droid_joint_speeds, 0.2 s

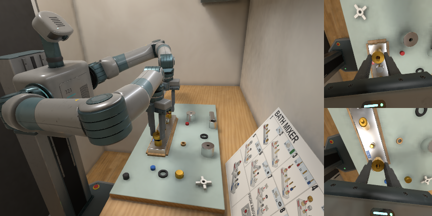R joints 99 20 -89 114 -81 90 -153, 495 -16 102, 0 0 -100, 92 -39 0, 41. L joints 108 51 -101 126 101 -86 168, 483 240 102, -1 0 -100, 100 8 -1, 42. Torso joints 600. Base. Camera 713 -698 556, -25 87 -42, 97 25 -5

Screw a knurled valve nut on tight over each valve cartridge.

[-0.05, 0.00, -0.03, 0.01, -0.07, -0.03, 0.00, 0.72, -0.07, 0.00, -0.03, 0.01, -0.08, 0.04, 0.01, 0.73, 0.000, 0.000, 0.000, 0.00]
